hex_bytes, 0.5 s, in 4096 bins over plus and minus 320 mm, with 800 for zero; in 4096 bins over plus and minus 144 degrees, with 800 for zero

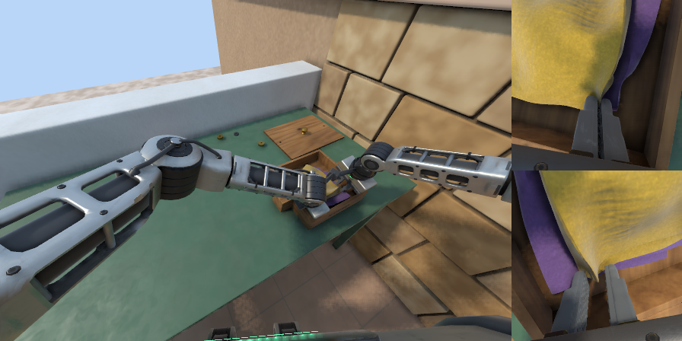R 316 505 379, 1 96 28, -45 -24 86, 18. L 183 502 306, 27 89 38, 44 24 -86, 2. Base. Head -4 48. Camera 549, 0 74 67, 100 0 0

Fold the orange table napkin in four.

7FB7F87F980A7FD7FED5B8048077FB7F97FE7FED6C800800800800800
